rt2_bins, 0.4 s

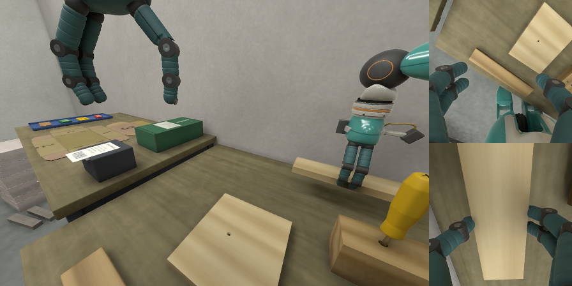R 527 -332 850, 0 -1 -100, -81 59 0, 63, tips 0 -41 145, 12 39 146, -12 39 146. L 413 114 1053, -1 0 -100, -6 -100 0, 89, tips 0 56 146, 12 -50 147, -12 -50 147. Base. Head 0 22. Camera 201 0 1066, 93 0 -38, 0 -100 0

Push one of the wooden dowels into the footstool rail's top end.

0 106 127 187 128 128 128 158 128 128 128 128 128 128 128 128 128 117 62 101 129 129 118 132 128 120 128 128 139 128 128 139 128 128 128 128 128 128
